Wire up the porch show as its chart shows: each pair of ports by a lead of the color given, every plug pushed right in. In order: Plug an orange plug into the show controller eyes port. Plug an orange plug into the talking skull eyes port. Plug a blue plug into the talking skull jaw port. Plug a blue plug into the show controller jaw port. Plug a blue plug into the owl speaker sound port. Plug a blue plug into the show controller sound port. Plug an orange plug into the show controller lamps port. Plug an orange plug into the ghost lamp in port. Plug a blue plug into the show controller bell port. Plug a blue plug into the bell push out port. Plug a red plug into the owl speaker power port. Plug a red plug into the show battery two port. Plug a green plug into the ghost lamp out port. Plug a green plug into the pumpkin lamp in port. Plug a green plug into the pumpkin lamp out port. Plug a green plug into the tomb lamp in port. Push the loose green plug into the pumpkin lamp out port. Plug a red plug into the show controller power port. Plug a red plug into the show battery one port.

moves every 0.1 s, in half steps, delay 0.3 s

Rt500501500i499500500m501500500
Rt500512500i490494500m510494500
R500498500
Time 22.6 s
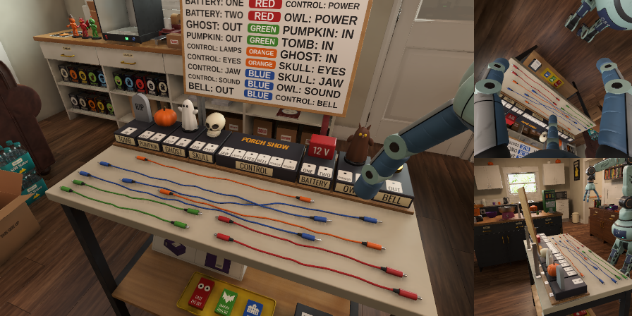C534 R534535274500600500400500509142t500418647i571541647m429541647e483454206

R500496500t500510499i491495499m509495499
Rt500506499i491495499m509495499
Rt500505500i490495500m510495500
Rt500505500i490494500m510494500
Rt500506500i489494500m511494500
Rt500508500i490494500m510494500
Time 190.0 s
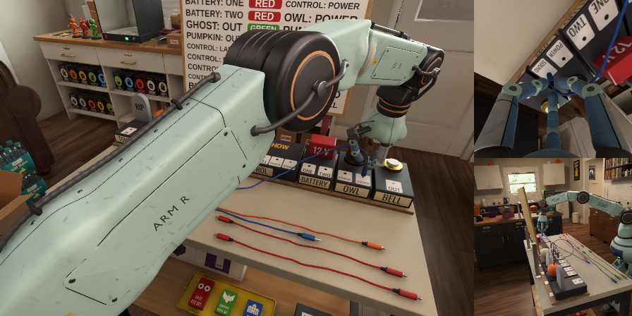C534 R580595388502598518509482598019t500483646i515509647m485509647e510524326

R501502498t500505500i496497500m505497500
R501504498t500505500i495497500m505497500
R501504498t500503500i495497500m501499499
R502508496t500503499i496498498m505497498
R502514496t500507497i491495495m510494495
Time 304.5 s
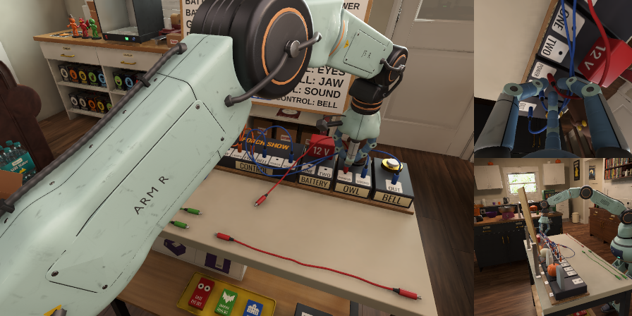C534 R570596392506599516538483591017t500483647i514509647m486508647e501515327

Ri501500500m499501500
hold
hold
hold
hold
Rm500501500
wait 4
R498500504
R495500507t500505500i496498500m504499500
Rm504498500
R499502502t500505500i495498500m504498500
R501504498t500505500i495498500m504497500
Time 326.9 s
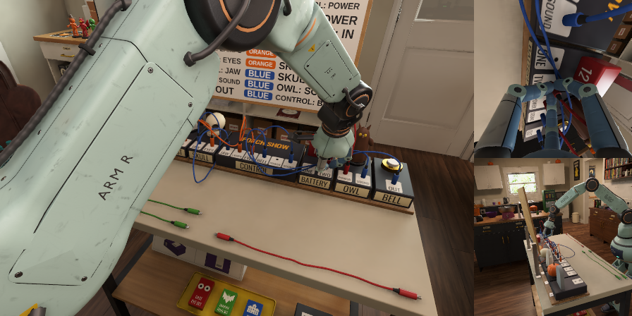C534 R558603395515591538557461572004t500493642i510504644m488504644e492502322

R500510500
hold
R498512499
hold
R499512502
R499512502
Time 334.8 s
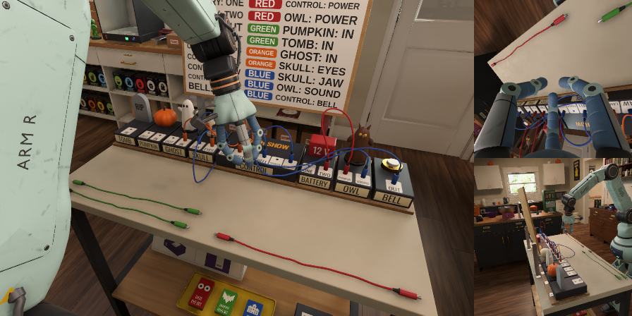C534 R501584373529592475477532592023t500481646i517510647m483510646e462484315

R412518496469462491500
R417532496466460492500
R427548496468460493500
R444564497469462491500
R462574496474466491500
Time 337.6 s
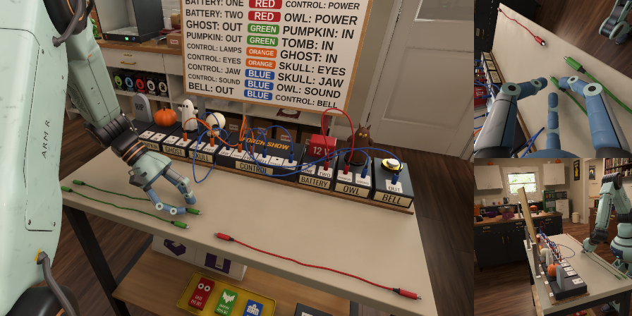C534 R468613369569567473438574524023t500481646i517510647m483510646e439501338

R506508496
R505510498
R503510499
R503510499
R501510498
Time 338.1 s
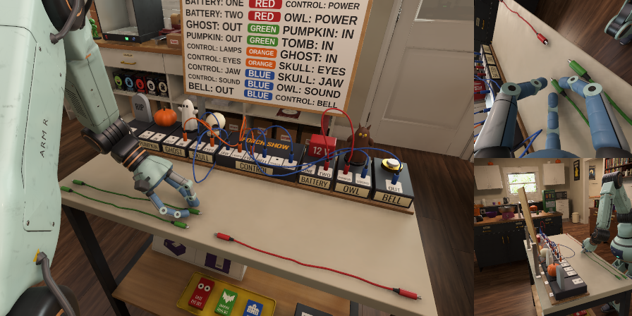C534 R470615368571567478436574520023t500481646i517510647m483510646e440500337

R500512500
R500498500m500501501
hold
Ri500503500
hold
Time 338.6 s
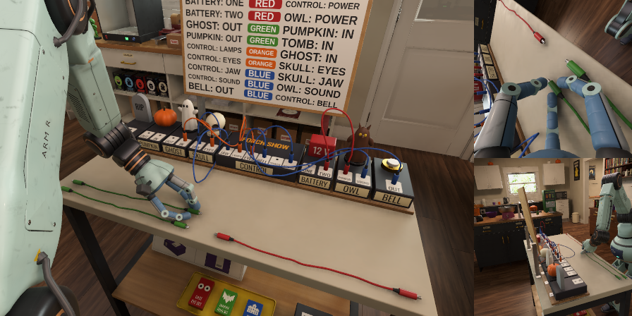C534 R470617368571567478436574520020t500481646i516506646m483507645e439501339

hold
hold
Rt500501500i499500500m502500499
R500502500t500505498i494497497m508496497
Rt500511495i487492493m514492492
Rt500514493i483490490m518490489
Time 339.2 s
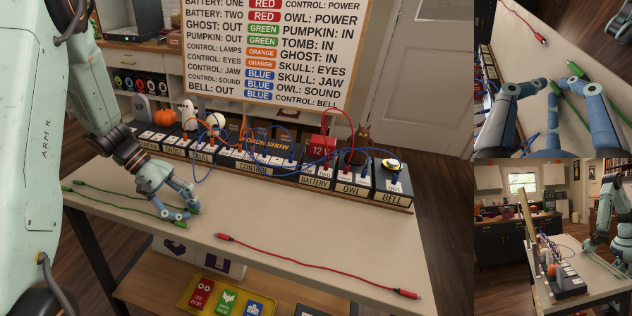C534 R471616368571567478436574520022t500481646i516509646m483509647e440501338

Rt500509496i487493493m513493493
Rt500503499i489497495m511497495
Ri489497495
R500504500t500506497i484494490m516494490
R500506500t500507496i482494489m518493489
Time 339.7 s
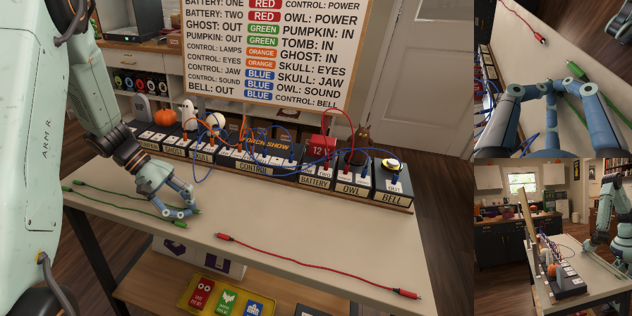C534 R471617368571567478436574520003t500493641i511502643m490502643e440501339

R500508500i482494489
R500506500
R500504500
R500504500m518495489
hold
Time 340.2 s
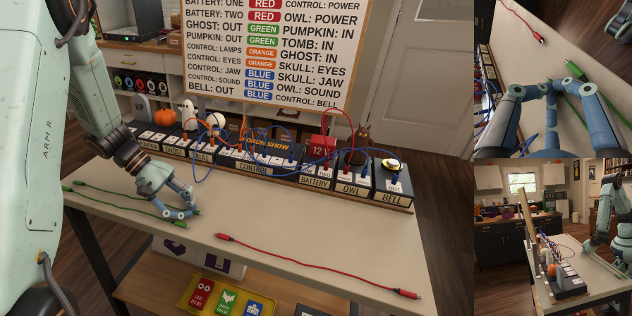C534 R471618368571567478436574520002t500494641i510502643m490502643e440502339

hold
R498484505502500501500
R493464510505504502500i482496490
R491450511519516506500
R493444512534526513500i482495489
R492442514539532515500
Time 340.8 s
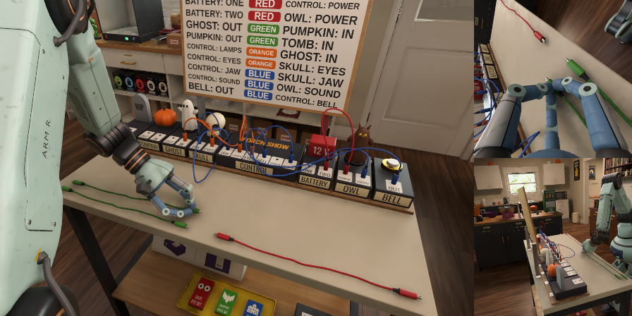C534 R470615369571567478436574521002t500494641i510501643m490502643e440501338

R489444515539532515500
R485448520540532513500
R482452527540532513500
R477462533541532516500
R472472538539532515500
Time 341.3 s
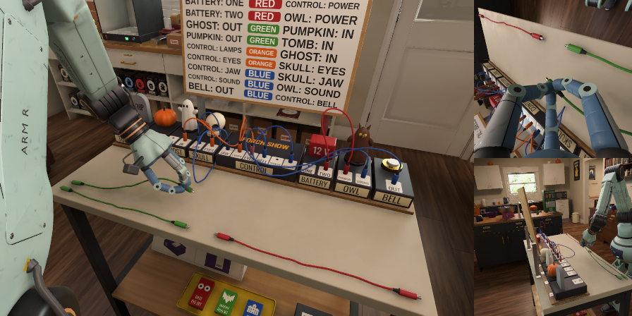C534 R467601373557581486439554558002t500494641i510502643m490502643e444489325

R469482541539532515500i482496489
R465488544542532514500
R465492544542532514500
R465494544541530516500
R465494544541530516500
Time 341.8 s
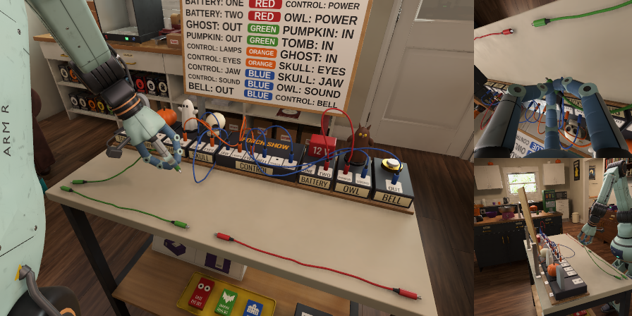C534 R459593383545589504458518589002t500494641i510502643m490502643e446483315

R465494544539532515500
R465494544541532516500m519495488
R466494542542530514500
R464494543542532514500
R464496543541532516500
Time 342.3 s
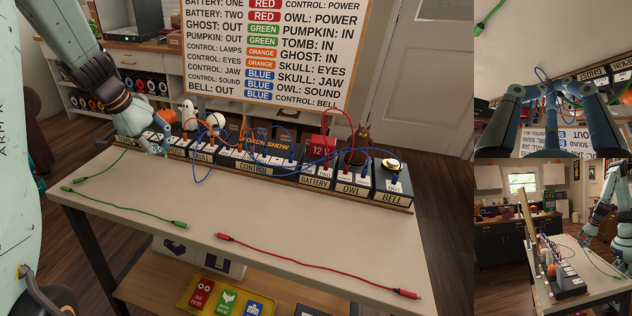C534 R450591396537589526487477597002t500494641i510502643m490502643e445482314

R465496546541532516500
R468498547542532514500
R474504550542532514500
R486510553540530513500
R498520558530522511500
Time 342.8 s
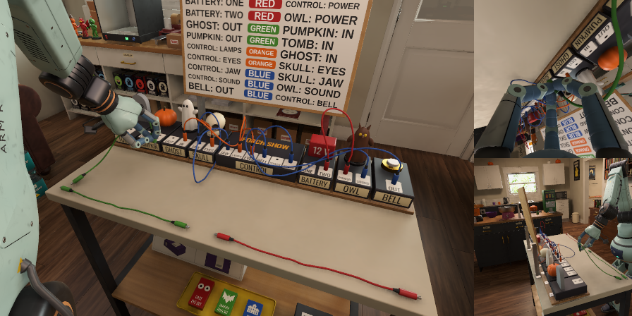C534 R440589410538579548520442579002t500494641i510502643m490502643e442484317

R512528562517512505500
R521530557t500508496i481493488m519493488
R524530550
R522524538502500501500
R517516527i480493488
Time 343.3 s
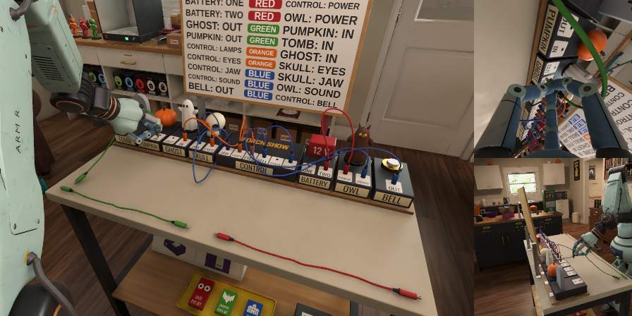C534 R439594425542569559539427556002t500494641i510502643m490502643e437492328

R509508515
Rm520492488
hold
Rt500508495
Rt500509495m520492487
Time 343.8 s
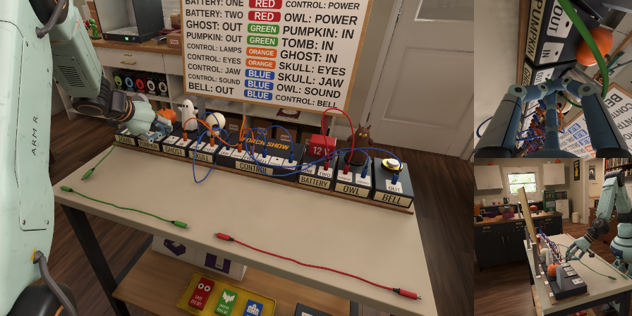C534 R443599433542568560540427556001t500494641i510501644m490502643e437498335

hold
hold
Ri479493487
hold
hold
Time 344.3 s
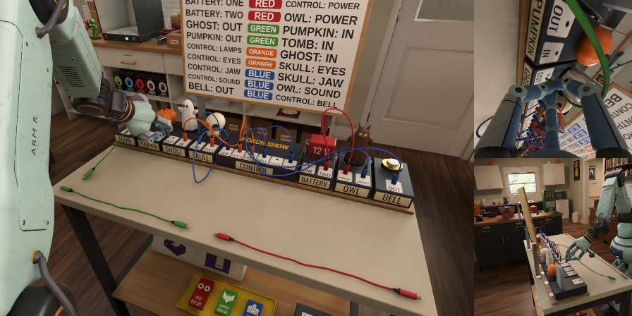C534 R443599433542568560540427556001t500495642i510501644m490502644e437498335

Rm521492487
R501502503t500509495
R504504506
R505504509501500503500i479492487
R505502509
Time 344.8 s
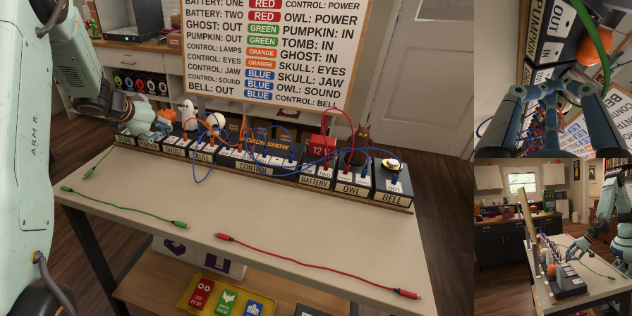C534 R443599433542568560540427556001t500495642i510501644m490502644e437498335

R506502507501500503500t500510494
R506504507501500503500
R506504507501500503500i478492486m521491486
R506506507
R507506505
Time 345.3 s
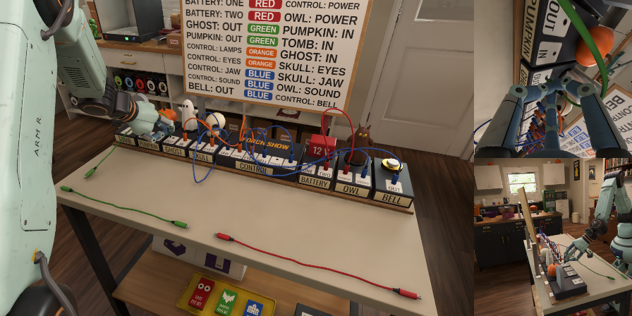C534 R445600435541569560541427555001t500495642i510501644m491502644e438499336

R505506502
R504506502
R500508500
R499508497
R501508498
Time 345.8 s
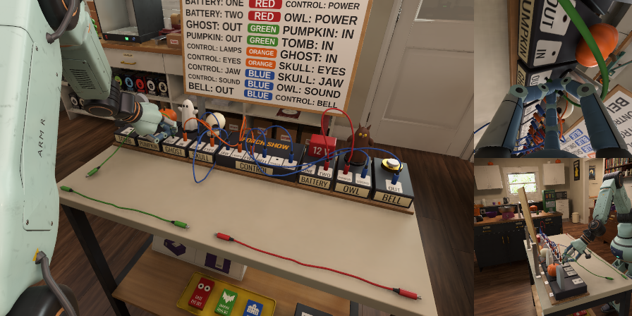C534 R446601437540569560542427555000t500495642i510501645m490502644e438500337

R500508500
R500510500
hold
hold
hold
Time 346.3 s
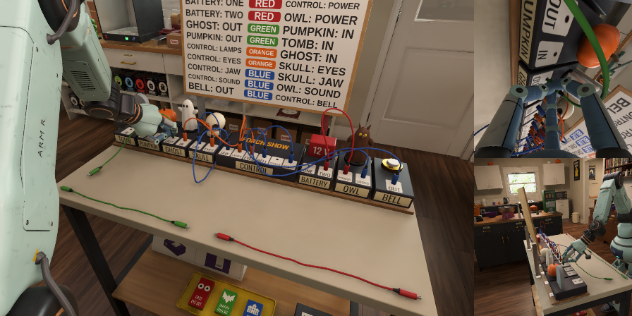C534 R446602436540568561542427554000t500495642i510501645m490502645e438500337

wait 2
Rt500512493i476490483m524489483
Rt500513491i474489480m526488480
R501508498t500514492i473489480m527488480
Rt500513491
R500508500t500513491m527487479
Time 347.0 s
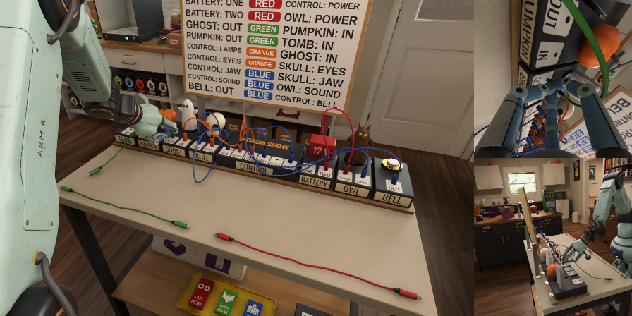C534 R446602436540568561542427554000t500496642i510501645m491502645e438500338

R500510500t500513491i472488479
hold
hold
hold
R501504498t500511493i475489482m525488482
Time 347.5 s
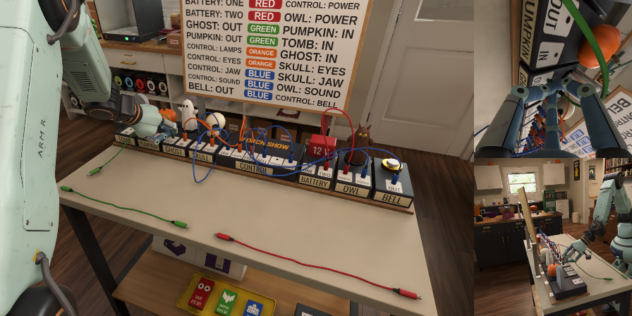C534 R446602436540568561542427554000t500497642i510502645m491503645e438500338

R501500498t500502499i486496492m514494492
R500498500t500491504i500504500m500503500
R502496501497500501500t500487505i505507502m495506502
R504490502486496507500i505507502m494507502
R504486502473490512500i505506502
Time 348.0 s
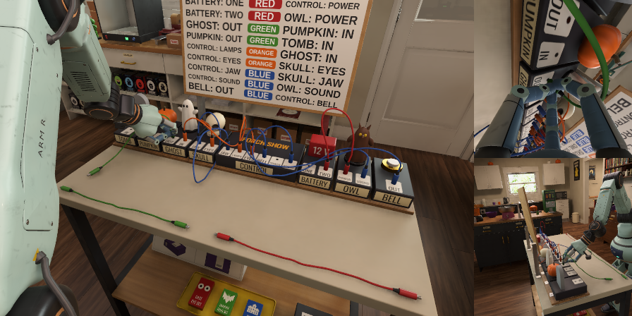C534 R446602436540569561542427555000t500496642i510502645m491503645e438500337

R505484504469488515500t500498500i504505501m498501501
R504484506469488515500
R502484505469488515500i500500499
R502486505469486517500i498498500
R502488505469486517500
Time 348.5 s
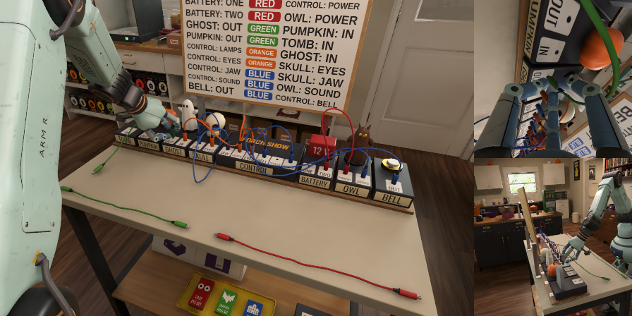C534 R447600436532580551543440568019t500483647i516510647m485509647e441499336

R503490508468488514500i498498500
R504492511469488515500
R507496514475490513500
R505498509485494509500i501500500
hold
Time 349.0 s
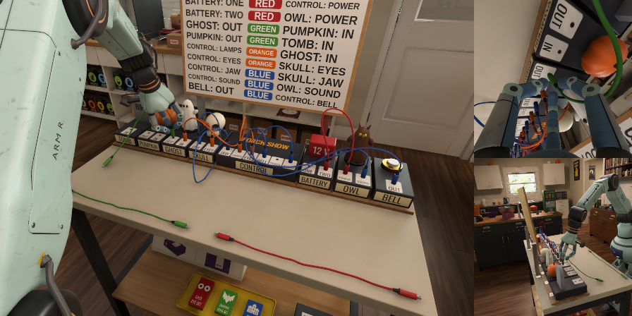C534 R447597437514595527541469586018t500483647i515509647m485508647e445503341

hold
hold
hold
hold
hold
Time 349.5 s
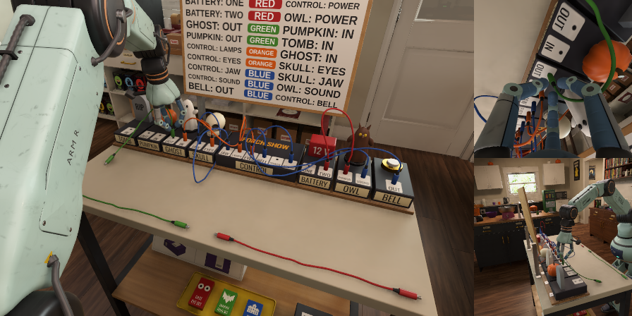C534 R448596439506599516538483591018t500483647i515508647m485508647e447509346

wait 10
R498500504
R497500507t500505500i495498500m505497500
hold
R499502502t500505500i495498500m506497499
R501504498t500505500i495497500m506497499
R499504497t500505500i495497500m505497500
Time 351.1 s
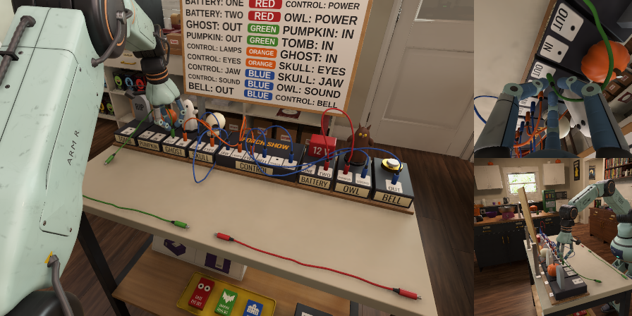C534 R447596439506598516539483591016t500484647i514508647m486508647e447510346

R500502496i495497500m500499500
R500504496t500502499i497498499m502498499
R500510496t500506497i492495496m508495496
R500514496t500509495i488493492m512492493
R500516496t500511495i487492492m514491492
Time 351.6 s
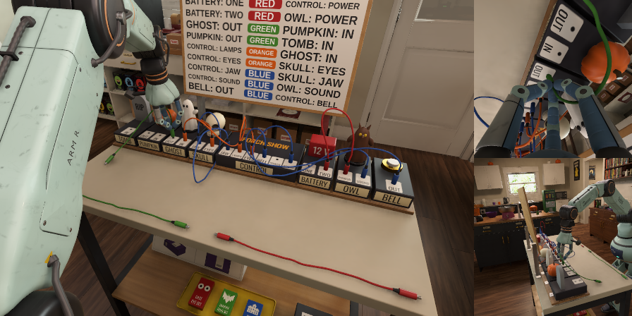C534 R447596439506598516538482591003t500490648i508505648m492505648e447510346

R502520496t500510495
R502524496
R500526496
R499524497
R499526497
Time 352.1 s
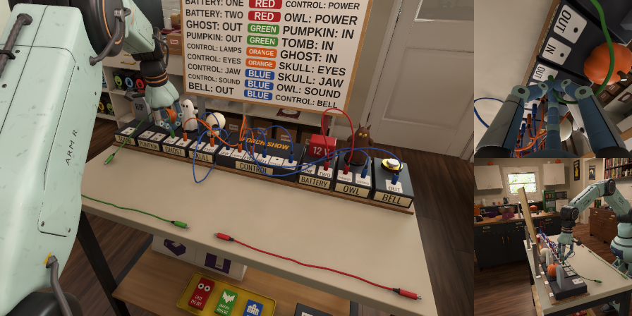C534 R447597438506598517539482591002t500492647i507505647m492505647e447509345

R499526497
R499526497
hold
hold
hold
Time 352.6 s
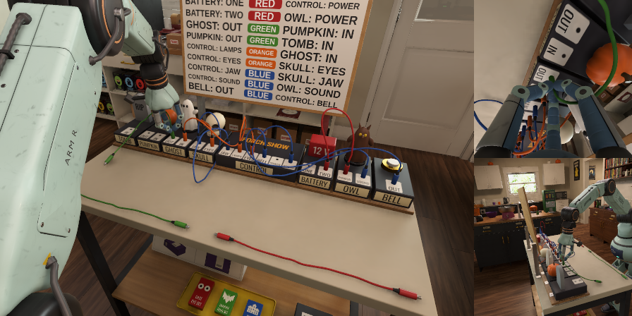C534 R447599438506598517539481590002t500492646i507505647m492506647e447509345

hold
hold
R501518498
R500510500t500505497i491494494m509493494
R500504500t500497499i500499497m500498497
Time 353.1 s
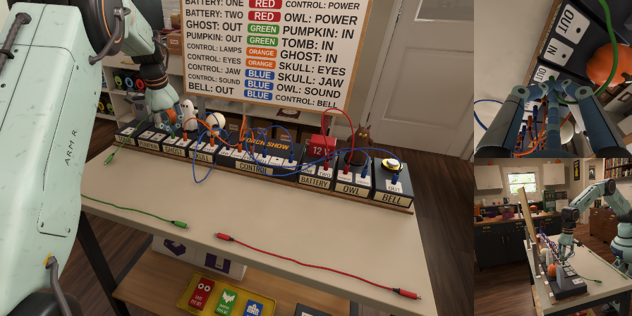C534 R447599438506598518539481590002t500493646i507505647m492506647e447509345

R500498500t500490500i507504499m493503499
R501486498t500489501i509505500m491504500
R499472497i509505501m491504501
R498458495m496502501
R497448492i504502500
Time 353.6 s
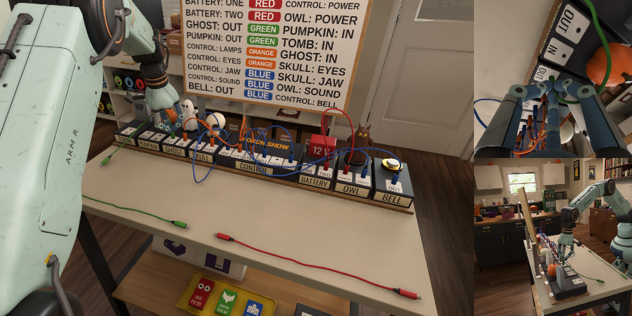C534 R447598438506598516539483591007t500489646i509506646m490506646e447509345

R493436486i501500500
R486436476i499499500
R471448466
R456466461
R446482459
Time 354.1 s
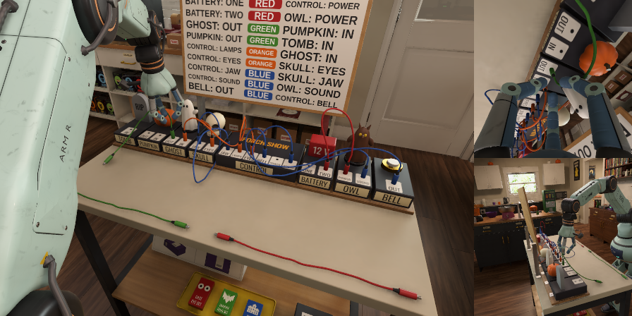C534 R446586436506598516538482591024t500481647i518511646m483510647e447504341

R445492461
R466498474
R489500491
hold
hold
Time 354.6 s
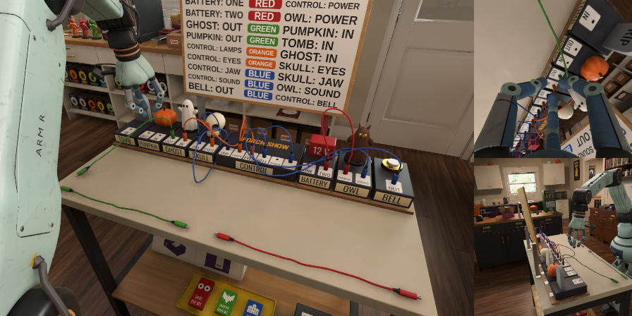C534 R434577425507598517539482591023t500481647i517510646m483510647e443495332

hold
hold
hold
hold
hold
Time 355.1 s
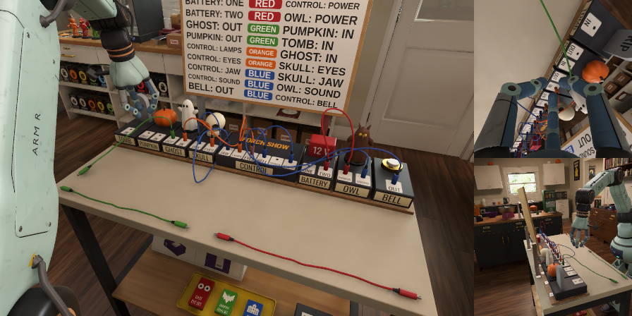C534 R433577424506598516539483591023t500481647i517510646m483510647e443494331

hold
hold
hold
hold
hold
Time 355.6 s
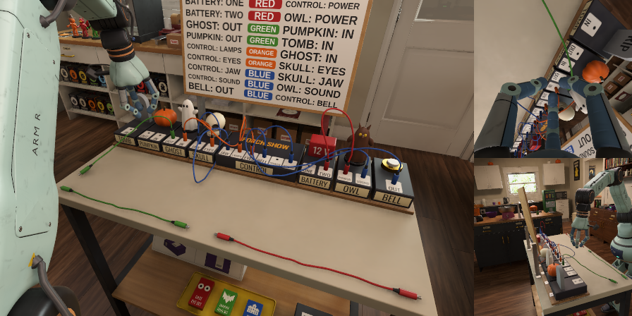C534 R433577424506598516539483591023t500481647i517510646m483510647e443494331

hold
R494502499
R470508493495502502500
R445516487489504506500
R432522485478508514500
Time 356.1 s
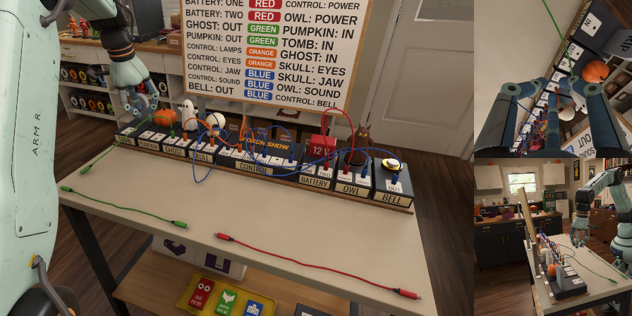C534 R433577424506598516539483591023t500481647i517510646m483510647e443494331

R429522486468512523500
R431524487463516525500
R429526486460516526500
R432528485459516528500
R436532487459516528500
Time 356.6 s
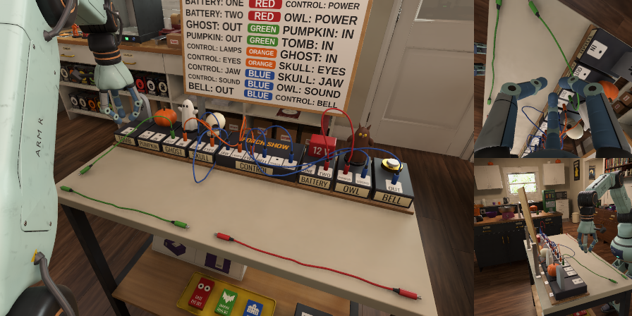C534 R418582421497600501545501589023t500481647i517509646m483510647e438500338

R444544488459516528500
R454558491460516526500
R467568494460516526500
R481574498462516527500
R492572499469514521500
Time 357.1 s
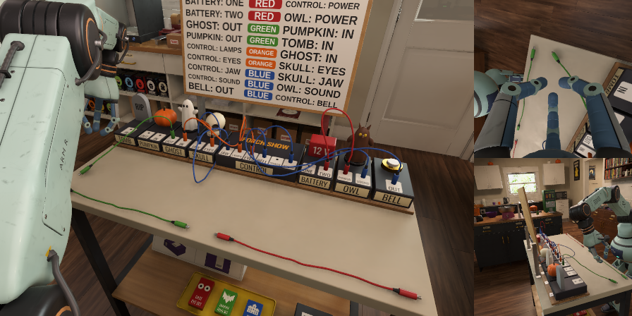C534 R400590416471590467552544573023t500481647i517509646m483510647e434522352

R496564498478510516500
R498550499
R498538499497502503500
R498520499
hold
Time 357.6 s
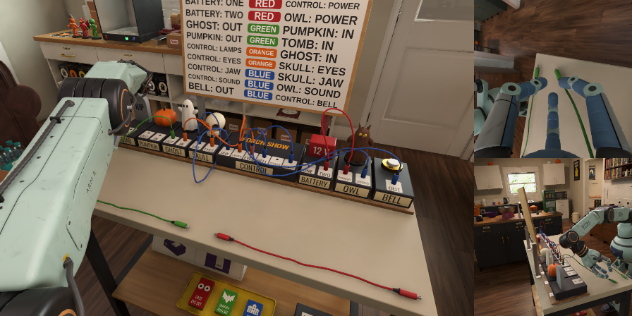C534 R394607415449569448548573549023t500481647i517509646m483510647e436551362

hold
hold
hold
hold
hold
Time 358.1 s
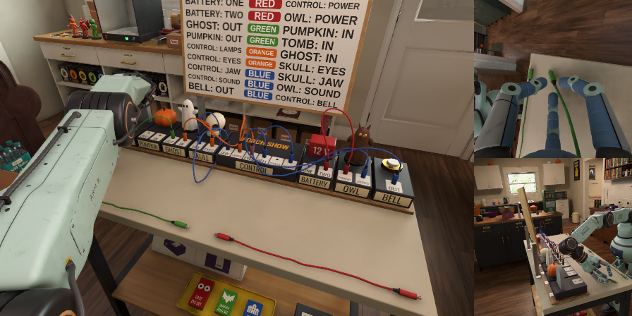C534 R393613415448567447547574547023t500481647i517509646m483510647e436555363

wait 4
R496500498503502497500
R492502494508502492500
R491502492508504491500
R492502492508504491500
R492502492509504489500
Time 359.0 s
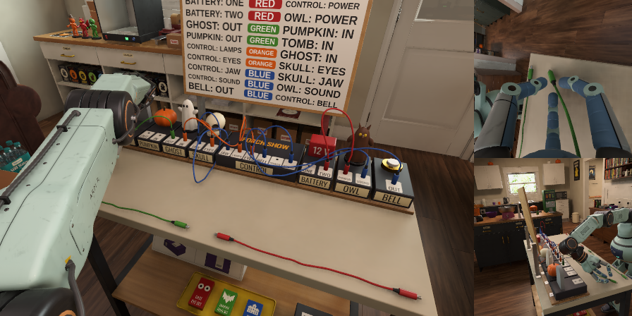C534 R393613415448568448548573548023t500481647i517509646m483510647e436553363

R492502492511504490500
R492500492511506490500
R492502492508506491500
R491502492508504491500
R492502492509504489500
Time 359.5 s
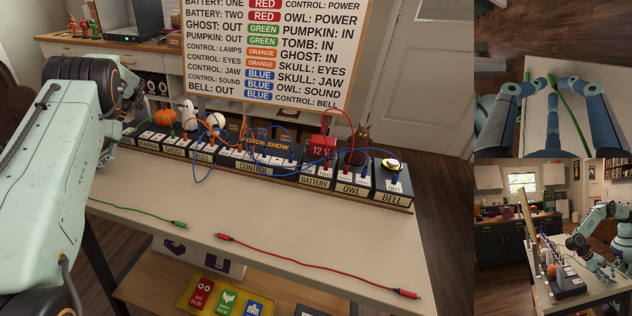C534 R391614413453577456556564552023t500481647i517509646m483510647e434538359

R492502492508504492500
R492506492507502494500
R495508496
R497510497
R498510499
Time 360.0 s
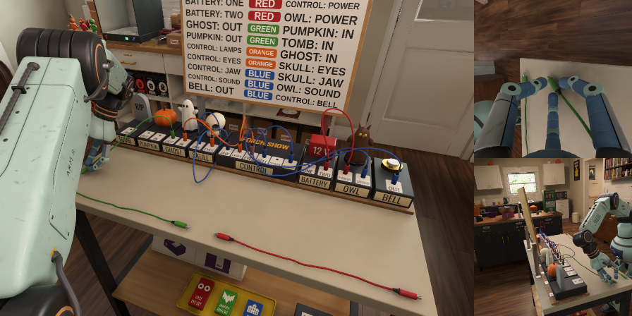C534 R389615411458584465564555554023t500481647i517509646m483510647e432528355

R498510499
R499512497
R500498500
Ri500502501
hold
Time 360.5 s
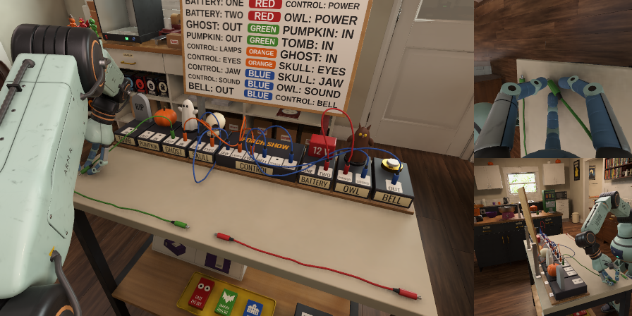C534 R388617410459585466565553555022t500481647i517509646m483509646e432527355

hold
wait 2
Rt500503499i497498499m503498499
R501500498t500507497i491495496m509495496
Rt500512495i485492492m515492492
Rt500498501i501501501m499501501
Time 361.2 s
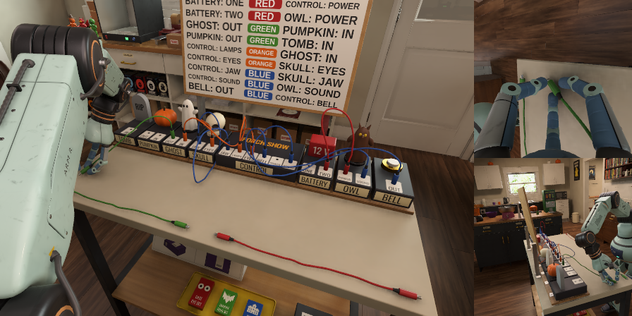C534 R388617410459585466565553555022t500481647i516509647m484510647e432527355

R500498500t500499501i497500499m503499499
R500496500t500506497i488495493m512495493
R500496500t500515491i479489486m521489486
R500496500t500513493
R500496500t500509495
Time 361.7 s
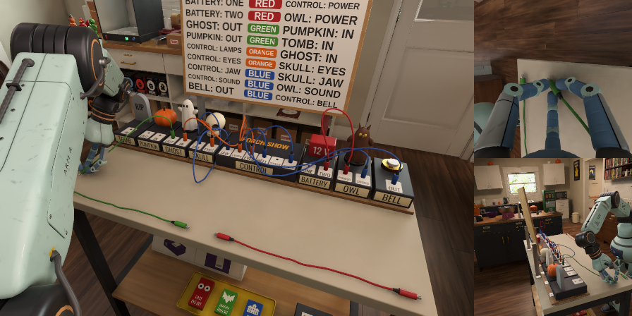C534 R388616410459585466565553555012t500486645i512506645m488506645e432527355

hold
hold
Ri480492488
Rm520493488
hold
Ri480493487
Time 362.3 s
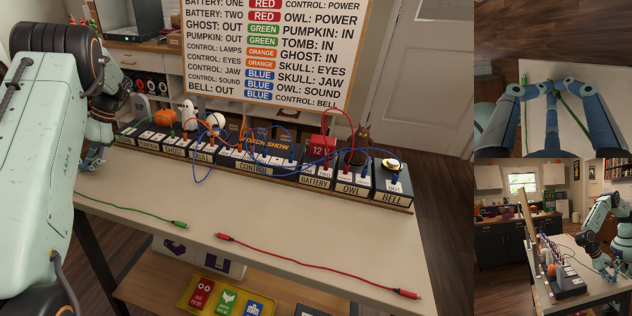C534 R388615410459585466565553555006t500491642i511504644m489504644e432526354

hold
R502488501501500498500
R505470502503500497500
R509448504511496490500i479493487
R511432505523492477500t500508496m521493487
R519424506533492471500
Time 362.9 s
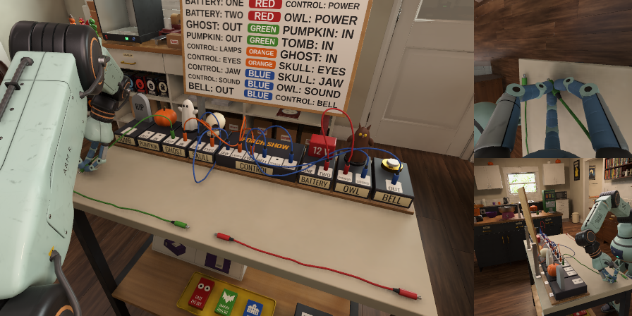C534 R388615410460585466565553555006t500491642i511504644m489504644e432526354

R535424511537490466500m521494487
R553438519538490464500
R568458525538490464500
R577474528538488464500
R581482529540488463500
